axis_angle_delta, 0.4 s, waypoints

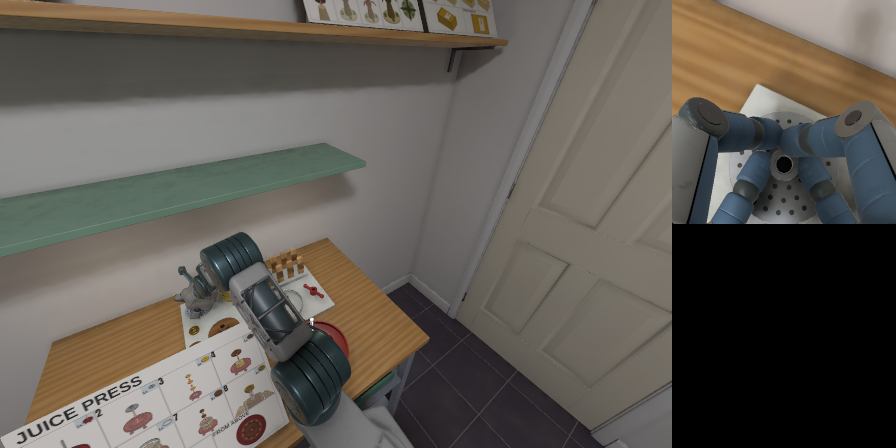R 793 225 48, 60 30 -74, -15 -87 -47, 21, tips 0 -15 152, 9 0 149, 0 25 156, -25 0 156. Base. Camera 14 114 782, 69 -46 -55, -55 -83 0

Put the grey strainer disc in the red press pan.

position: -1.6 -1.2 3.1; rotation: 0.01 -0.08 1.00 0.9; gripper: 0.7; thumb: 0.0 -0.1 0.0; index: 0.0 0.0 0.1; middle: 0.0 -1.7 -0.8; ring: 1.7 0.0 -0.9
base: 0.0 0.0 0.0
